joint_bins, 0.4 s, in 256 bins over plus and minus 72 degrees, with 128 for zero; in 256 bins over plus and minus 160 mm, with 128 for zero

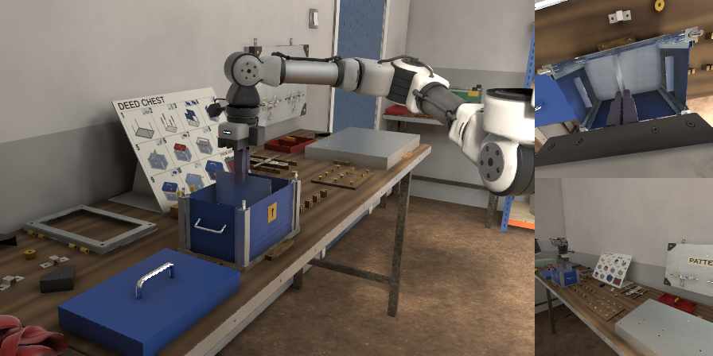R joints 51 103 -85 98 103 -93 -131, 753 -2 144, 1 0 -100, 0 -100 0, 2. Torso joints 575. Base. Camera 224 868 445, 45 -84 -28, -88 -48 2

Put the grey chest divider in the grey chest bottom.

127 127 127 128 127 128 128 0 128 128 128 128
